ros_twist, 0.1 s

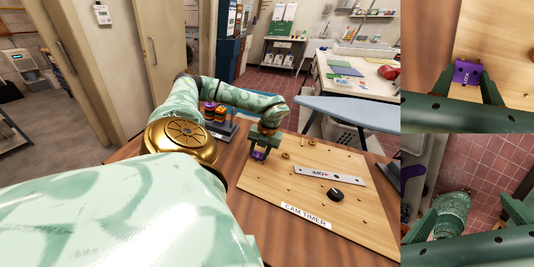R 444 -281 175, 0 0 -100, 0 -100 0, 110. L 384 486 26, -1 0 -100, 81 -59 -1, 43. Base. Head 83 38. Camera 96 86 477, 9 78 -62, 99 -12 0

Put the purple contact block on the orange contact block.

right_twist: {linear: {x: 0.000, y: 0.000, z: 0.000}, angular: {x: 0.00, y: 0.00, z: 0.00}}
right_gripper: {position: 0.110}
left_twist: {linear: {x: -0.023, y: 0.044, z: 0.175}, angular: {x: 0.00, y: 0.00, z: -0.44}}
left_gripper: {position: 0.037}
cmd_vel: {linear: {x: 0.000, y: 0.000}, angular: {z: 0.00}}
head: {pan: 0.00, tilt: 0.00}
